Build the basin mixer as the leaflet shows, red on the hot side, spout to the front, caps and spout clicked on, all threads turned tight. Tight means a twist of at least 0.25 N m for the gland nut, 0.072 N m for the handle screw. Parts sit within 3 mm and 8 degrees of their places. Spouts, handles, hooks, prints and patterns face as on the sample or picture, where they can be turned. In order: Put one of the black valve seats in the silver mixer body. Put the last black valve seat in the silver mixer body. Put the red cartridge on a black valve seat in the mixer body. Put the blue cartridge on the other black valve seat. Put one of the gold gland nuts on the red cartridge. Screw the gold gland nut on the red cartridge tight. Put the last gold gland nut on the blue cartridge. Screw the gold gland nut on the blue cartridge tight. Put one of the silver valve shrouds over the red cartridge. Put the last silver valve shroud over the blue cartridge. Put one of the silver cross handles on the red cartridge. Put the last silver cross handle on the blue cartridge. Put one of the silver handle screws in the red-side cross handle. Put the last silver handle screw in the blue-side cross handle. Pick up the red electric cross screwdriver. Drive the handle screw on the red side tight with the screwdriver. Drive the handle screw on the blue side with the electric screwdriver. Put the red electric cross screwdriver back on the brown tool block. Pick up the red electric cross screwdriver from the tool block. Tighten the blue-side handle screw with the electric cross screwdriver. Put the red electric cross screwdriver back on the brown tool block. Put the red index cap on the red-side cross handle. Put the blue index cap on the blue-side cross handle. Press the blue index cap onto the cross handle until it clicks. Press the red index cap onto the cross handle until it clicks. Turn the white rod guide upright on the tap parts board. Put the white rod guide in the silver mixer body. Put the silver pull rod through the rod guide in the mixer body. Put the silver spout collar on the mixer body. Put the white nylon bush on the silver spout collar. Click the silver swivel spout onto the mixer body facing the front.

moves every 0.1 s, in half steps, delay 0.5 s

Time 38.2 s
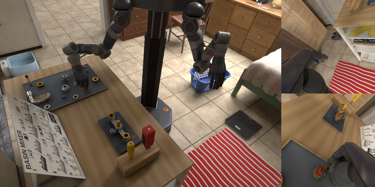C543 R422699473500600501553500415000t515536624i516556626m506544572r490540564l479539558e440684550 L607670457500600500515500599096t515512623i521394624m504394625r487393622l472396602e614686517

R500496502
R500482502m500500497r500501498l500501498
R500466500
R502448500m500500497r500501498
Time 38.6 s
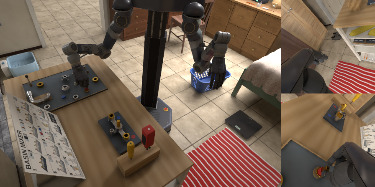C543 R422699473500600500553500415000t515537624i516556625m506544569r490540561l479540555e440684550 L607670457500600500515500599096t515512623i521394624m504394625r487393622l472396602e614686517

R505432497
R513418485m500501498r499501499l500501499
R524414470
R540426450500498500500
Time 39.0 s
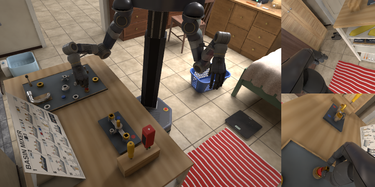C543 R422697473500600500553500415000t515537624i516556625m506544566r490540558l479540552e439682550 L607670457500600500515500599096t515512623i521394624m504394625r487393622l472396602e614686517

R553446433r500502499e463462445
R560468421e476470440
R564486418e488478437
R566496418498498500500
